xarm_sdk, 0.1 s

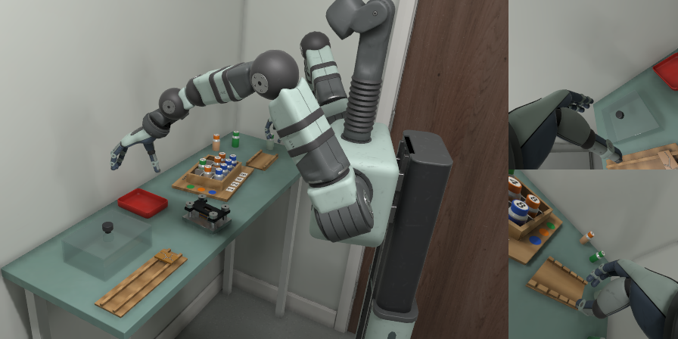R 284 -648 106, 1 -2 -100, 85 -53 2, 33, tips 13 17 104, 20 62 105, 6 62 105, -8 34 55. L 561 29 271, 0 0 -100, -100 0 0, 81, tips 13 10 103, 18 -89 104, 3 -89 105, -11 -90 102. Base. Camera 160 1061 825, 10 -89 -45, -99 -15 8
right.set_servo_cartesian([284.2, -648.0, 106.2, 178.8, 0.7, 58.1])
right.set_gripper_position(346)
right.move_thumb(12.5, 16.5, 104.2)
right.move_index(19.9, 61.9, 105.3)
right.move_middle(5.8, 61.9, 104.9)
right.move_ring(-8.2, 33.6, 55.0)
left.set_servo_cartesian([560.6, 28.9, 271.2, 179.9, 0.1, -90.0])
left.set_gripper_position(850)
left.move_thumb(12.6, 10.3, 103.3)
left.move_index(17.7, -89.0, 104.3)
left.move_middle(3.4, -89.5, 105.3)
left.move_ring(-10.6, -90.1, 102.1)
base.move(0.0, 0.0, 0.0)

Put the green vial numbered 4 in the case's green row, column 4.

right.set_servo_cartesian([265.7, -669.0, 106.0, 178.9, 0.7, 48.6])
right.set_gripper_position(351)
right.move_thumb(12.6, 15.8, 104.2)
right.move_index(19.9, 62.9, 105.2)
right.move_middle(5.8, 61.8, 104.9)
right.move_ring(-8.2, 33.6, 55.1)
left.set_servo_cartesian([561.5, 29.1, 270.9, 179.9, 0.1, -90.0])
base.move(0.1, 0.0, 0.0)
